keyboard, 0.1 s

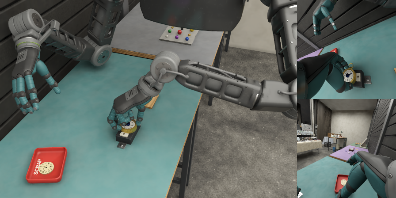R -271 494 613, 41 84 -35, -22 -28 -93, 96, tips 15 -12 123, 21 106 124, 4 106 125, -13 107 122. L -60 615 644, 1 100 0, 98 -1 18, 42, tips 14 -19 124, 25 -76 125, 5 -76 125, -10 -42 56. Base. Camera 660, 0 63 78, 100 0 0

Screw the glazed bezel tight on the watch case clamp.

L> e10 x15
